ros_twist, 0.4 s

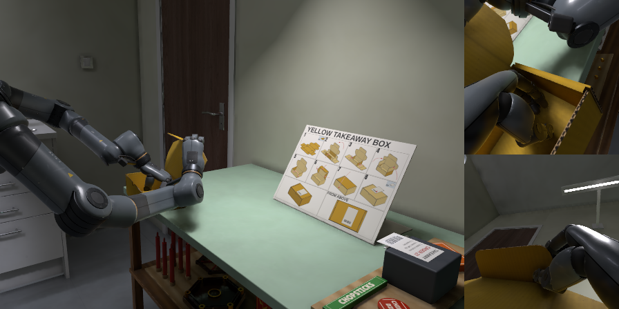R 665 -68 1008, 63 77 0, -1 1 100, 0, tips 17 39 123, 24 57 125, 6 50 124, -13 46 120. L 546 -40 819, -3 0 -100, -81 58 2, 26, tips 17 -26 123, 25 -68 125, 6 -68 124, -15 -69 121. Base. Camera 56 -1101 1261, 58 78 -23, 80 -60 2

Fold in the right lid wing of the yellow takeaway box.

right_twist: {linear: {x: -0.023, y: -0.034, z: 0.030}, angular: {x: 0.16, y: 1.18, z: -0.01}}
right_gripper: {position: 0.004}
right_thumb: {thumb_x: 0.002, thumb_y: -0.028, thumb_z: 0.008}
right_index: {index_x: 0.001, index_y: 0.026, index_z: 0.008}
right_middle: {middle_x: 0.000, middle_y: 0.016, middle_z: 0.004}
right_ring: {ring_x: 0.001, ring_y: 0.008, ring_z: 0.001}
left_twist: {linear: {x: 0.000, y: 0.000, z: 0.000}, angular: {x: 0.00, y: 0.00, z: 0.00}}
left_gripper: {position: 0.031}
left_thumb: {thumb_x: 0.000, thumb_y: 0.000, thumb_z: 0.000}
left_index: {index_x: 0.000, index_y: 0.002, index_z: 0.000}
left_middle: {middle_x: 0.000, middle_y: 0.000, middle_z: 0.000}
left_ring: {ring_x: 0.000, ring_y: 0.000, ring_z: 0.000}
cmd_vel: {linear: {x: 0.000, y: 0.000}, angular: {z: 0.002}}
